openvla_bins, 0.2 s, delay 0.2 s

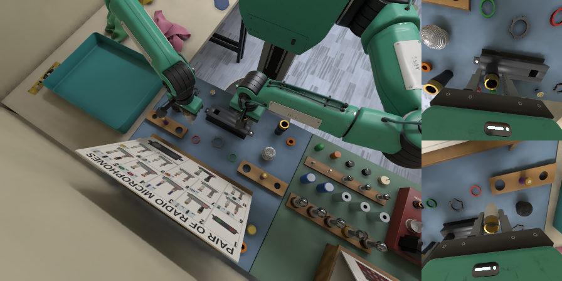R -81 -97 709, 3 33 94, -84 -50 20, 32. L 127 -79 728, 4 34 94, -85 -49 21, 47. Base. Camera 745, -4 -33 -94

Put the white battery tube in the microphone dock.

149 119 128 128 128 128 0 132 135 108 128 128 128 108 128 128 128
